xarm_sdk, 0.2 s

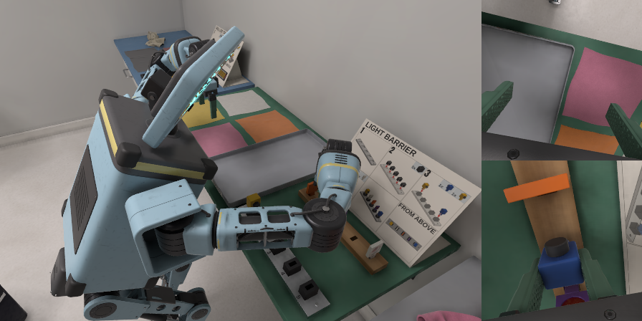R 604 -195 69, 0 -2 -100, 100 -1 0, 39. L 346 236 284, 1 0 -100, 1 100 0, 110. Base. Camera 4 -721 830, 35 70 -62, 89 -45 0
right.set_servo_cartesian([603.6, -194.6, 68.7, -179.7, 1.0, 89.6])
right.set_gripper_position(304)
left.set_servo_cartesian([345.8, 235.9, 283.7, -179.7, 0.4, 179.6])
left.set_gripper_position(850)
base.move(0.0, 0.0, 0.0)

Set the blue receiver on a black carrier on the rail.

right.set_servo_cartesian([602.8, -194.0, 87.7, -179.8, 1.0, 89.5])
right.set_gripper_position(260)
left.set_servo_cartesian([345.7, 236.0, 283.8, -179.7, 0.4, 179.6])
base.move(0.0, 0.1, 0.0)
